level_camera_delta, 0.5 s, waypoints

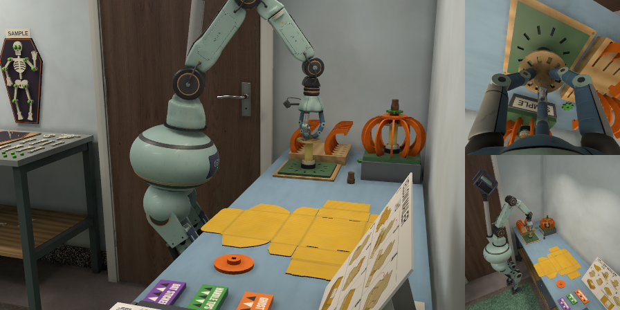R 284 384 1894, -3 100 -1, 47 3 88, 25, tips 0 -21 147, 18 10 147, -17 10 146. Base. Camera 1307, 0 24 97, 100 1 0

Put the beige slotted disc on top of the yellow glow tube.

R500488500500500500515t500494499i507503500m492504500 B499499500
